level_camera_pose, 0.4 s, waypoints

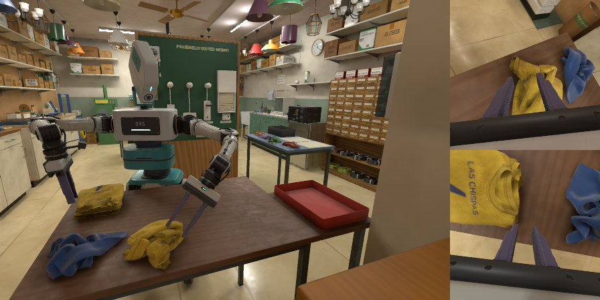R -584 384 785, 9 99 9, 37 5 -93, 30. L -155 422 644, -53 70 -48, -83 -55 12, 50. Base. Camera 1306, 0 24 97, 100 0 0
R354596446509599509537505407030 L461605411447570452417445512050 B500500500

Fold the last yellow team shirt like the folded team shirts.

L455608410447570452417445512046
